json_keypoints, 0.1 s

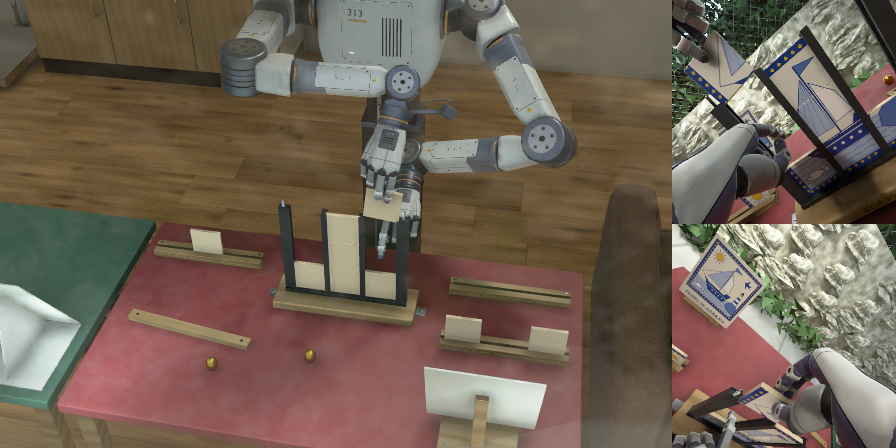R 503 86 328, 3 -15 -99, 100 -2 4, 3, tips 14 37 124, 24 54 126, 6 55 126, -10 43 56, -22 42 51. L 448 92 130, 50 0 -87, -87 0 -50, 0, tips 33 -78 95, 29 -109 121, 5 -40 64, -10 -38 59, -22 -37 55. Base. Camera 1880 337 1419, -74 -19 -64, -22 97 -4
{"right": {"points": [498.8, 104.0, 446.1, 491.3, 86.2, 327.1, 514.0, 85.8, 327.9], "thumb": [14.1, 36.7, 124.3], "index": [23.7, 54.2, 125.6], "middle": [6.0, 54.7, 125.7], "ring": [-9.8, 42.8, 55.5], "little": [-21.7, 41.6, 50.5]}, "left": {"points": [388.1, 91.9, 233.8, 439.2, 92.0, 124.8, 456.5, 92.1, 134.7], "thumb": [32.6, -78.2, 95.0], "index": [28.8, -109.4, 121.4], "middle": [5.5, -40.1, 63.6], "ring": [-10.0, -37.6, 58.8], "little": [-22.1, -37.1, 54.9]}, "base": [0.0, 0.0, 0.000]}

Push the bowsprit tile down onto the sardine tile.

{"right": {"points": [498.3, 105.1, 442.9, 491.9, 87.6, 323.9, 511.9, 87.3, 324.6], "thumb": [14.7, 45.7, 121.4], "index": [23.0, 49.8, 124.4], "middle": [6.3, 50.4, 124.2], "ring": [-9.9, 42.6, 55.6], "little": [-21.3, 41.2, 51.4]}, "left": {"points": [387.9, 91.7, 233.9, 438.9, 91.9, 124.9, 456.3, 91.9, 134.8], "thumb": [33.0, -78.3, 95.1], "middle": [5.4, -40.5, 64.0], "ring": [-10.0, -37.5, 59.6], "little": [-21.6, -37.3, 54.9]}}
